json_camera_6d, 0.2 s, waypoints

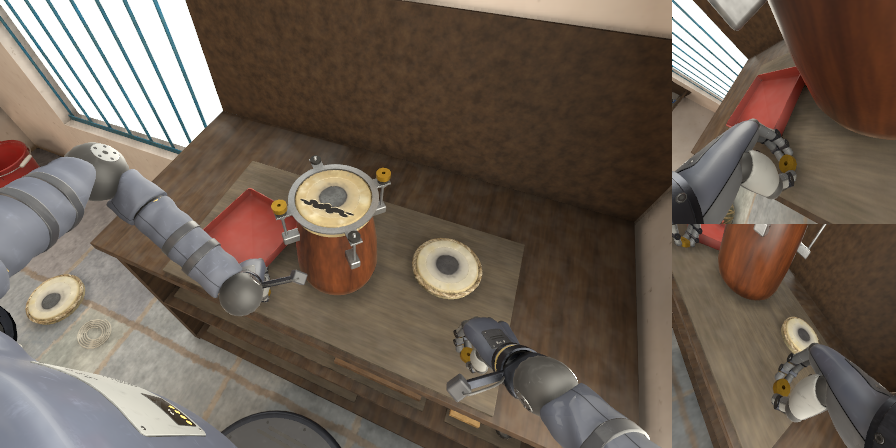R 244 243 681, 4 61 80, -13 -79 60, 18, tips 15 30 124, 24 62 125, 6 65 125, -10 42 56, -22 42 51. L -165 153 845, 5 60 80, 26 76 -59, 19, tips 14 -29 124, 24 -62 125, 6 -63 126, -11 -43 56, -22 -42 51. Base. Camera 789, -4 -60 -80
{"right": {"position": [0.244, 0.243, 0.681], "rotation": [-0.991, 0.128, -0.047, -0.131, -0.786, 0.605], "gripper": 0.018, "thumb": [0.015, 0.030, 0.124], "index": [0.024, 0.062, 0.125], "middle": [0.006, 0.065, 0.125], "ring": [-0.010, 0.042, 0.056], "little": [-0.022, 0.042, 0.051]}, "left": {"position": [-0.165, 0.153, 0.845], "rotation": [0.964, -0.236, 0.121, 0.260, 0.765, -0.590], "gripper": 0.019, "thumb": [0.014, -0.029, 0.124], "index": [0.024, -0.062, 0.125], "middle": [0.006, -0.063, 0.126], "ring": [-0.011, -0.043, 0.056], "little": [-0.022, -0.042, 0.051]}, "base": [0.000, 0.000, 0.000]}

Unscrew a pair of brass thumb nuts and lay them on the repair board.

{"right": {"position": [0.262, 0.264, 0.691], "rotation": [-0.988, -0.090, 0.126, 0.148, -0.792, 0.593], "gripper": 0.004, "thumb": [0.017, 0.047, 0.119], "index": [0.023, 0.055, 0.123], "middle": [0.006, 0.056, 0.122], "ring": [-0.010, 0.043, 0.056], "little": [-0.022, 0.042, 0.051]}, "left": {"position": [-0.165, 0.153, 0.845], "rotation": [0.964, -0.236, 0.120, 0.260, 0.764, -0.590], "gripper": 0.004, "thumb": [0.016, -0.045, 0.119], "index": [0.022, -0.055, 0.123], "middle": [0.006, -0.054, 0.122], "ring": [-0.010, -0.043, 0.056], "little": [-0.022, -0.042, 0.051]}, "base": [0.000, 0.000, 0.000]}
